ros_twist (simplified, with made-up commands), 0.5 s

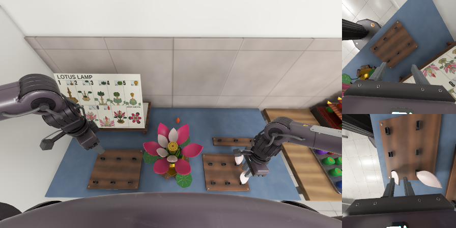R 275 -347 79, -22 0 -98, 98 -1 -22, 24. L 346 298 232, 0 0 -100, 73 68 0, 70. Base. Head 0 54. Camera 128 0 741, 58 0 -81, 0 -100 0

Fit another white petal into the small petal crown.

right_twist: {linear: {x: -0.004, y: -0.001, z: -0.015}, angular: {x: 0.00, y: 0.00, z: 0.00}}
right_gripper: {position: 0.024}
left_twist: {linear: {x: -0.001, y: 0.000, z: 0.000}, angular: {x: 0.00, y: 0.00, z: 0.00}}
left_gripper: {position: 0.070}
cmd_vel: {linear: {x: 0.000, y: 0.000}, angular: {z: 0.000}}
head: {pan: 0.00, tilt: 0.00}
